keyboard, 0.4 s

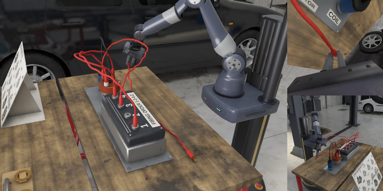R -62 635 1526, -26 91 31, -93 -32 15, 15. Base. Camera 779, 2 49 87, 100 -3 0

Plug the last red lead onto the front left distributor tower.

> d13 r21 s40 k12 e10 j6 x15
